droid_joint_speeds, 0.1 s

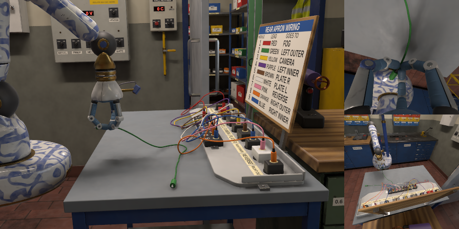R joints -12 1 -4 132 0 48 109, 360 41 946, 0 0 -100, -20 -98 0, 3, tips 0 -13 133, 5 3 133, -8 5 132. Torso joints 494. Base. Camera 519 -909 1203, 3 97 -22, 100 -4 -3

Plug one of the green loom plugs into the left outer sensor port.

[-0.01, 0.00, 0.01, 0.00, -0.01, 0.00, 0.02, 1.00, 0.000, 0.000, 0.000, 0.000, 0.000, 0.000, 0.000, 0.000, 0.000, 0.000, 0.000, 0.026, 0.00]
